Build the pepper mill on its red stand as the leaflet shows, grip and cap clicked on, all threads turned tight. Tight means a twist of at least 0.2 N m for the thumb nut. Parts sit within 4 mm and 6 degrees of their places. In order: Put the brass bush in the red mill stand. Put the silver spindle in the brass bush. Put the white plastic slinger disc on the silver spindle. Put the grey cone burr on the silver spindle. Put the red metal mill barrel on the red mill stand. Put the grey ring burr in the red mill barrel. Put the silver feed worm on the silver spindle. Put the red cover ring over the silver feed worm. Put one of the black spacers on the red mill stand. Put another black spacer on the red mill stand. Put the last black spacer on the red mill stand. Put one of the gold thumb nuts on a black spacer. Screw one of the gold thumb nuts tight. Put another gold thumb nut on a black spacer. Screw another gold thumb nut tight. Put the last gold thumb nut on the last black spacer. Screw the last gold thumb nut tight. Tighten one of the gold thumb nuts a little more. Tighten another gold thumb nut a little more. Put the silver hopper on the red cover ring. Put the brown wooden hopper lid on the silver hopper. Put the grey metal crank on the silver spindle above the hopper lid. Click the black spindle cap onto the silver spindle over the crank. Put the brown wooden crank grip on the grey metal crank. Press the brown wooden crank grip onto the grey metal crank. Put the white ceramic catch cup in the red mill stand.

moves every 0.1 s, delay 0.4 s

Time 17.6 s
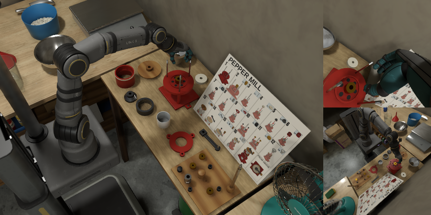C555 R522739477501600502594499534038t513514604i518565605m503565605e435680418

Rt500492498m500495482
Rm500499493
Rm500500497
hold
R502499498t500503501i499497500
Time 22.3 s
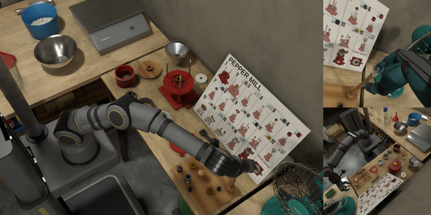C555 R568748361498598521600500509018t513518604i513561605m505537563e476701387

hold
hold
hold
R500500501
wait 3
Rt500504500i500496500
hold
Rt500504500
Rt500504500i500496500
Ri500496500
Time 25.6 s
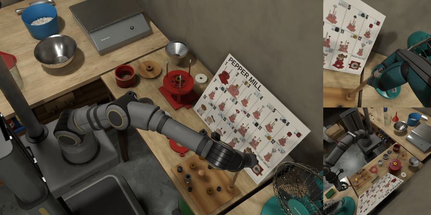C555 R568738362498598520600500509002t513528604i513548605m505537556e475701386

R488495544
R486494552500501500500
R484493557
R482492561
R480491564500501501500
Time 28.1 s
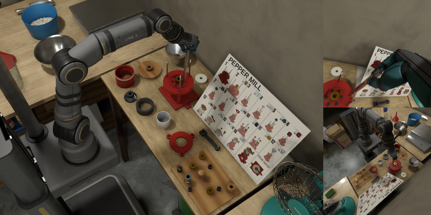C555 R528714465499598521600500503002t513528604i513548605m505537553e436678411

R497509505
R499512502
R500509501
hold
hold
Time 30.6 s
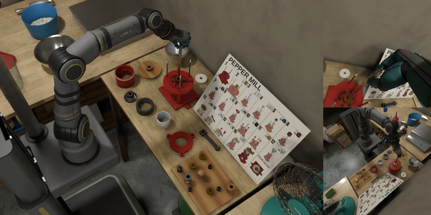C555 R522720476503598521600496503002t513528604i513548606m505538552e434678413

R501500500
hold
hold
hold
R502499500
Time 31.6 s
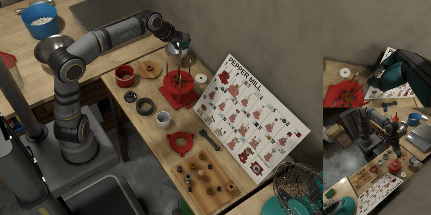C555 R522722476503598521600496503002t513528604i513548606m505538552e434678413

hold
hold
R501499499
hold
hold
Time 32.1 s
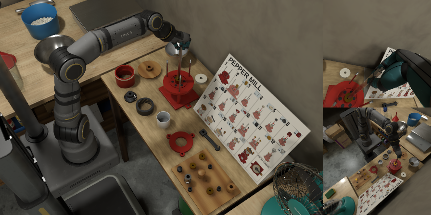C555 R522722476503598521600496503002t513528604i513548606m505538552e434678413

hold
hold
hold
R501499498
hold
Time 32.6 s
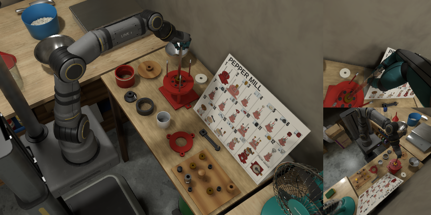C555 R522722476503598521600496503002t513528604i513548606m505538552e434678413

hold
hold
hold
R500501500
R500503500
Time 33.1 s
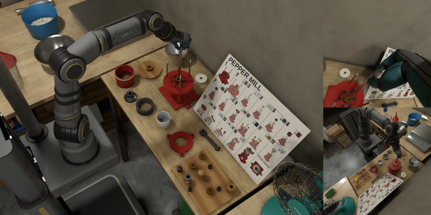C555 R522722476503598521600496503002t513528604i513548606m505538552e434678413

R500504500
R501505499
hold
R501502499
hold
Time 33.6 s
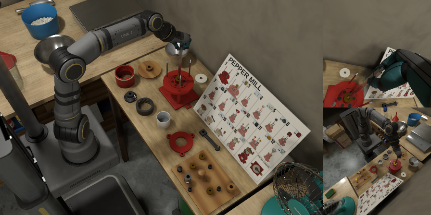C555 R522722476503598521600496503002t513528604i513548606m505538552e434678413

hold
hold
R500506500
R500513500
R500517500
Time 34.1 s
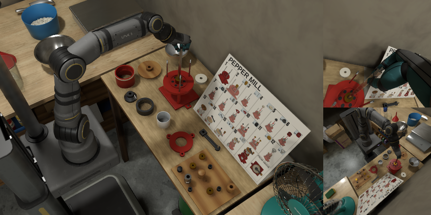C555 R522724476503598521600496503002t513528604i513548606m505538552e434678413

R500516500
R500511500
hold
hold
Rt501510497
hold
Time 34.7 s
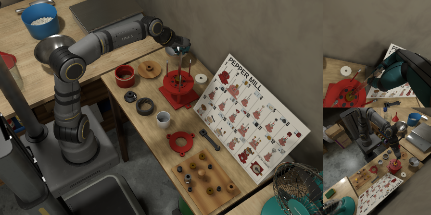C555 R522728476503598521600496503002t513528604i513548606m505538552e434678413

hold
R501501499t500505499i501495498
Rt500501500i500500501
Rt500499500i500501500
Rt500499500i500501500
Rt500498500i500502499
Rt500497500
Rt500494500i499507500m500499504
Rt500496500m500500504
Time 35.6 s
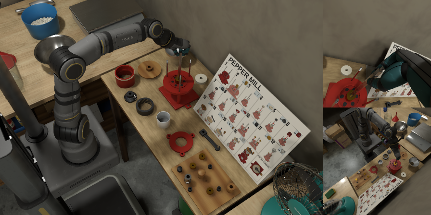C555 R522730476503598521600496503004t513527604i513549606m505538552e434678413

Rt500499500i500504500m500497505
Rm500499505
Rm500501503
Rm500501503
R501496500
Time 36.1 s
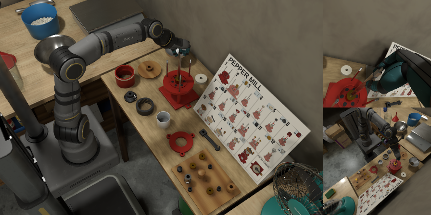C555 R522730476503598521600496503012t513522604i513556606m505538556e434678413

R501491500m500500502
R501483500
R501477499m500500501
R501471499
R500467499
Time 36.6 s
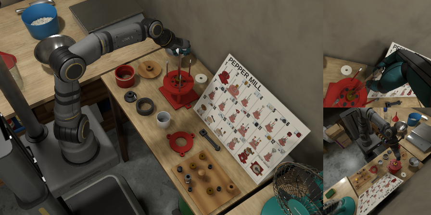C555 R522729476503598521600496503011t513523604i513556606m505537561e434678413

R500471500m500500501
R500481500
hold
hold
hold
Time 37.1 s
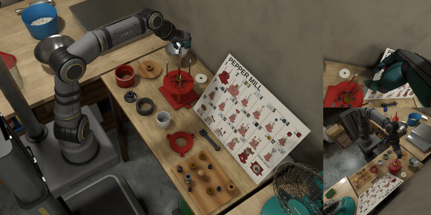C555 R522719476503598521600496503011t513523604i513556606m505537562e434678413

hold
Rt499499500i500502500
Rt499492502i500510502m499500508
Rt499480501i500519501m498512529
Rt500472500i503526499m498531540
Rt501474497i503522497m499549532
Ri504514497m500537515
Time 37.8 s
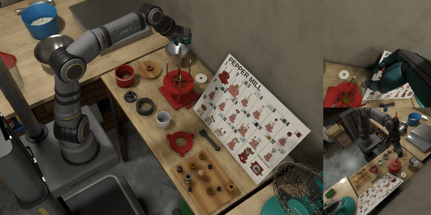C555 R522716476503598521600496503012t513522604i513557606m505537563e434678413

Rm500525502
Rm500511499
Rt500499500i501501500
hold
Rm500501500
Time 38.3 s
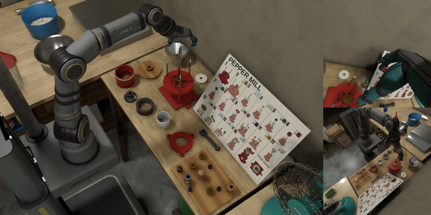C555 R522716476503598521600496503081t513491604i517587605m503581606e434678413

hold
R503502503499502500500t500505501i500495501m500494500
R507506509498506500500m500495500
R514515517498511501500t500505501i500495501m500495500
R520528524499516501500t500503500i500499500m500499500
R525540529500519501500t500507501i500496500m500498500
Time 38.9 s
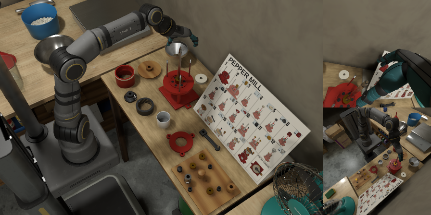C555 R522716476503598521600496503081t513489603i518589604m503590605e434678413

R528550531500521501500t500503500i500498500m500497500
R529556530501522501500t500503500m500498500
R529560527502522500500t500507501i500496501m500497501
R528563523503522500500t500499500i500499500m500499500
R527564520504522499500
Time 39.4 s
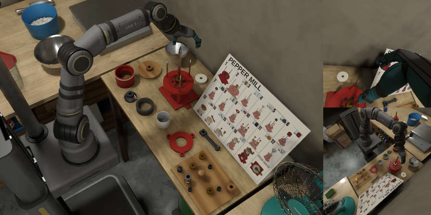C555 R527723483505598518599497488074t513497604i518582605m503584605e438683426

R526566516504522499500
R524567512504522498500
R522567508504522498500
R519566504505520497500
R515561501505518497500
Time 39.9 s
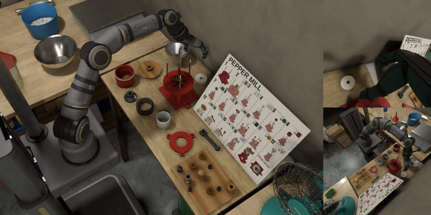C555 R539747494509598518591499457068t513500605i518579606m503581605e449701445

R510553499505514496500
R506539498504510496500
R503522498
hold
R501502499
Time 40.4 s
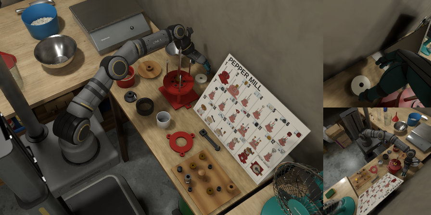C555 R547772498517597519575500434070t513498605i518580606m503581605e460725451

hold
hold
R500508500
R500516500
R500521500
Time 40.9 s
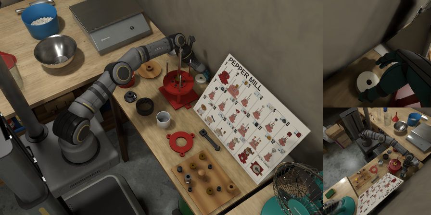C555 R549784498523595521568500426070t513498605i518580606m503581605e462732452

R500519500
R500512500
R500506500
hold
hold
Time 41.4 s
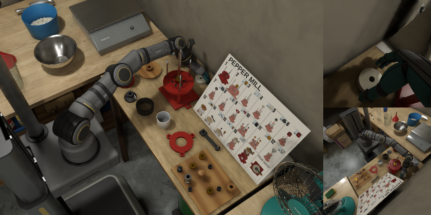C555 R549789498523595521568500426070t513498605i518580606m503581605e462734452

hold
Rt500504500i500496500m500494501
hold
Rt500504500i500496500m500495500
Rt500504500i500496500m500495500
Rt499504500i500496500m500495500
Rt499504500i500496500m500495500
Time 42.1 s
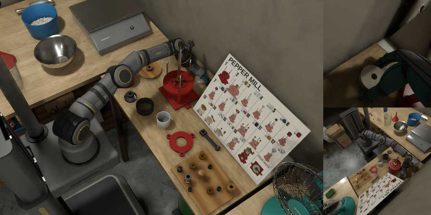C555 R549791498523595521568500426066t513500605i518578606m504580605e463736452

Rt500504500i500496500m500495500
Rt500504500i500496500m499495500
Ri500496500m499495500
Rt500499500i500501500m499495500
Rm500495500
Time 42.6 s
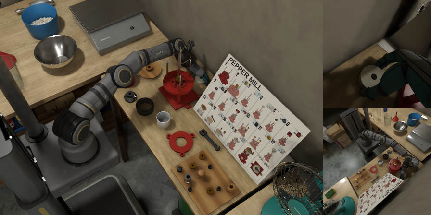C555 R549791498523595521568500426055t512506605i518572605m504575605e463736452

Rm500495500
Rm500495500
hold
Rm500495500
Rt500506500i500496500m500499500
Rt501519498i500489499m500496499
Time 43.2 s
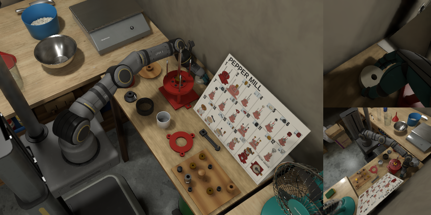C555 R549791498523595521568500426052t513506605i518572605m504569605e463736452

Rt502529495i499482498m500492499
R500495499t502530494i499482497m500490498
R500486499t502530493i499479496m500486497
R499472501501500500500t502530493
R497458502502500499500
R493447504502500498500
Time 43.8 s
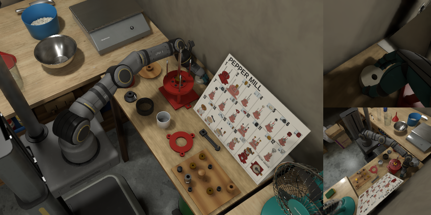C555 R549791498523595521568500426046t513510605i518569605m504568605e463736452

R489438504
R486432505501500498500
R484429503
R481429501501500499500
R480428498
